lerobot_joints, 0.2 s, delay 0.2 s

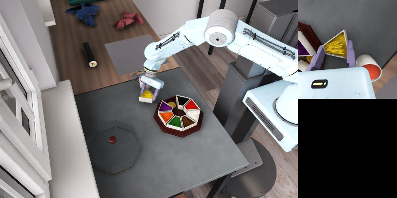R joints 125 63 -14 77 -105 -59 -103, -311 -531 44, 27 -42 -87, -83 -56 1, 57. Torso joints 517. Base. Camera 384 -785 865, -60 24 -76, 37 93 1
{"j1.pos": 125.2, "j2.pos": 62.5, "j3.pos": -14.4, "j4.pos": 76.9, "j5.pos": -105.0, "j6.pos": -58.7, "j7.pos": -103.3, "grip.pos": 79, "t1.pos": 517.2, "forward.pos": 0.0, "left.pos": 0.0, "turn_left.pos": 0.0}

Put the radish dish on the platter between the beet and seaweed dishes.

{"j1.pos": 123.7, "j2.pos": 51.0, "j3.pos": -14.7, "j4.pos": 96.2, "j5.pos": -99.0, "j6.pos": -47.7, "j7.pos": -108.5, "grip.pos": 70, "t1.pos": 516.7, "forward.pos": -0.1, "left.pos": -0.1, "turn_left.pos": 0.0}
